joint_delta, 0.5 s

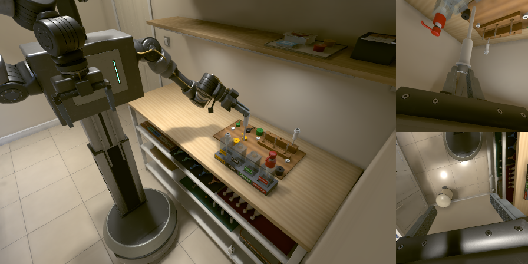R joints 153 13 -121 124 -42 43 -158, 373 -103 510, 0 0 -100, 0 100 0, 110. L joints 14 38 -5 134 -6 -104 58, 511 457 342, 65 51 -55, -64 76 -5, 20. Torso joints 929. Base. Camera 947 -195 819, -60 51 -61, 66 75 -2

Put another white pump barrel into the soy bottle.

R500501500501500500500500 L462551420465400552684493 B500500500
